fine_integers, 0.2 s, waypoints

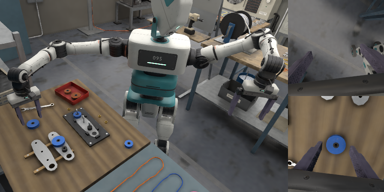R 440 -586 49, 0 0 -100, 77 -64 0, 73. L 399 429 242, 0 0 -100, 0 -100 0, 128. Base. Camera 1155 -7 845, -79 -3 -61, -11 99 9
43953,-58563,4897,28398,13403,7,7304,39853,42877,24151,-31415,-18,-12,12800,0,0,0

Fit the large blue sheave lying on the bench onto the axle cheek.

43889,-58690,3797,28397,13394,9,7304,39847,42872,24161,-31413,-18,-14,12800,7,10,3
